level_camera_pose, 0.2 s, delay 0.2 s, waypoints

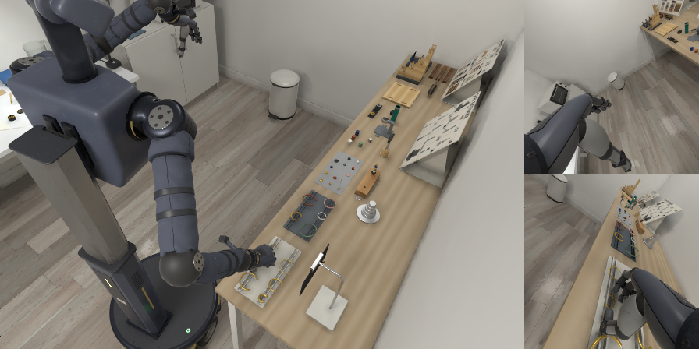R 24 1134 584, 2 100 2, 72 -3 69, 19, tips 17 24 106, 17 71 108, 6 44 74, -10 40 66, -22 39 59. L -248 623 1187, 0 100 0, -43 0 -90, 96, tips 15 12 123, 21 -106 124, 4 -106 125, -13 -107 122, -28 -104 102. Base. Camera 1945, 2 74 67, 100 -3 0
R506783396502600502572497569019t500500500i500500500m500500500r500500500l500500500 L438656547500600500457500410096t500500500i500500500m500500500r500500500l500500500 B500500500

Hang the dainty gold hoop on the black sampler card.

R506784396502600502572497569019i500499500
